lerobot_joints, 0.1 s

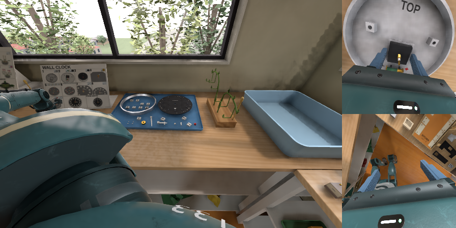R joints 153 58 -115 100 -53 114 -138, 349 -312 404, 0 0 -100, 0 -100 0, 110. L joints 81 119 -112 54 112 -70 -29, -4 780 29, 0 -1 -100, 66 -75 1, 64. Torso joints 328. Base. Head 45 38. Camera 90 61 488, 56 56 -62, 71 -71 0
{"right_j1.pos": 152.6, "right_j2.pos": 58.0, "right_j3.pos": -114.6, "right_j4.pos": 99.6, "right_j5.pos": -53.2, "right_j6.pos": 114.0, "right_j7.pos": -137.5, "right_grip.pos": 100, "left_j1.pos": 81.4, "left_j2.pos": 119.0, "left_j3.pos": -111.9, "left_j4.pos": 53.8, "left_j5.pos": 111.9, "left_j6.pos": -69.9, "left_j7.pos": -28.8, "left_grip.pos": 58, "t1.pos": 327.7, "forward.pos": 0.0, "left.pos": 0.0, "turn_left.pos": 0.0, "pan.pos": 45.0, "tilt.pos": 38.1}

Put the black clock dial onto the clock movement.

{"right_j1.pos": 152.6, "right_j2.pos": 58.1, "right_j3.pos": -114.6, "right_j4.pos": 99.6, "right_j5.pos": -53.3, "right_j6.pos": 114.0, "right_j7.pos": -137.5, "right_grip.pos": 100, "left_j1.pos": 78.8, "left_j2.pos": 120.0, "left_j3.pos": -107.7, "left_j4.pos": 55.1, "left_j5.pos": 111.3, "left_j6.pos": -71.8, "left_j7.pos": -28.4, "left_grip.pos": 64, "t1.pos": 327.7, "forward.pos": 0.0, "left.pos": 0.0, "turn_left.pos": 0.0, "pan.pos": 45.0, "tilt.pos": 38.0}
